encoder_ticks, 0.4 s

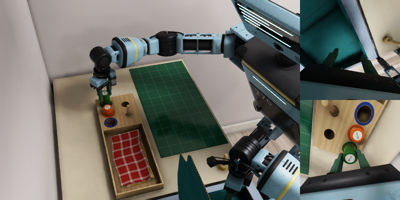R joints 108 43 -68 50 74 -96 72, 637 -461 92, 0 0 -100, 92 38 0, 41. L joints 118 47 -85 117 92 -94 -164, 452 196 130, 1 0 -100, -81 -59 0, 69. Torso joints 382. Base. Camera 946 557 1066, -34 -64 -69, -89 46 1
3277,2536,1278,2619,2893,953,2873,41,3396,2583,1081,3381,3090,980,182,69,382,0,0,2048

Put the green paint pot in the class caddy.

3274,2538,1280,2619,2893,956,2869,31,3395,2583,1081,3381,3090,980,182,69,382,0,0,2048
